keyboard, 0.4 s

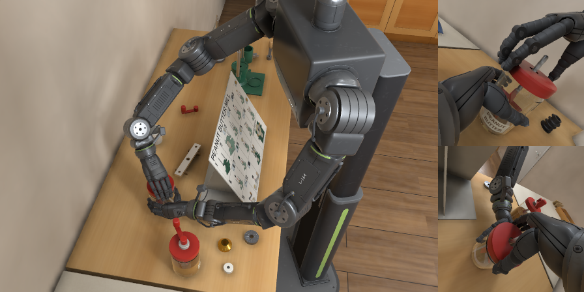R -180 1048 770, 0 100 -1, 55 0 -84, 81, tips 13 -10 103, 18 92 102, 3 94 103, -10 94 100, -24 91 84. L -185 1109 770, -54 26 80, 83 0 56, 78, tips 13 8 103, 18 -83 105, 4 -83 105, -10 -83 103, -23 -80 90. Base. Camera 1972, 0 75 66, 100 0 0

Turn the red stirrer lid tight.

R> r1 e2 x15 thumb 1 39 -1 index 1 -22 4 middle 0 -13 2 ring 0 -2 0 little 0 -2 1 L> x15
